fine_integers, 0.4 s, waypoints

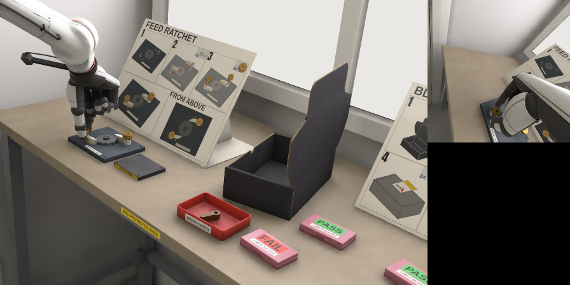R 700 12 44, 0 0 -100, 79 61 0, 11, tips 22 43 177, 22 89 178, 9 61 105, -14 57 94, -30 55 85. Camera -79 -1116 625, 68 61 -41, 69 -72 7
69985,1183,4416,-13784,-28209,51,1083,2158,4289,17657,2222,8864,17846,879,6140,10527,-1418,5691,9412,-3045,5530,8506

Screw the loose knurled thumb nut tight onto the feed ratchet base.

69699,1029,4345,-13842,-28176,54,0,2354,6738,16838,2602,6243,16893,878,6146,10184,-1418,5691,9113,-2945,5530,8206
